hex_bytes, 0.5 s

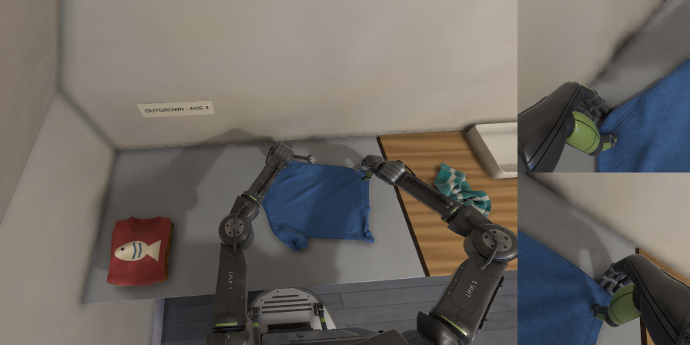R 437 902 470, 0 100 -2, 16 2 99, 31, tips 15 24 125, 21 70 126, 4 70 125, -12 70 122, -28 72 109. L 114 899 526, 0 100 -4, -18 -4 -98, 36, tips 15 -21 124, 21 -72 126, 4 -72 125, -12 -72 122, -28 -75 110. Base. Camera 920, 0 89 46, 100 0 0

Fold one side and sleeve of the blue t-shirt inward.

802801845800800800AC98008008008008008008008008008008008008008008007FD80985C800800800A01800800800800800800800800800800800800800800800800800800
